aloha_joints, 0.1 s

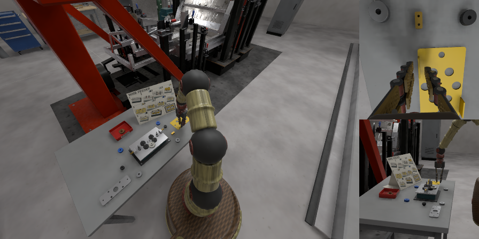R joints 33 24 35 85 0 35 -127, 520 -316 57, 0 0 -100, 100 7 0, 22. Torso joints 257. Base. Camera 35 136 924, 47 -42 -77, -66 -75 0
[0.575, 0.424, 0.612, 1.488, 0.003, 0.617, -2.219, 0.17, 0.257, 0.000, 0.000, 0.000]

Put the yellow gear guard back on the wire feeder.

[0.572, 0.423, 0.612, 1.489, 0.003, 0.616, -2.215, 0.17, 0.257, 0.000, 0.000, 0.000]
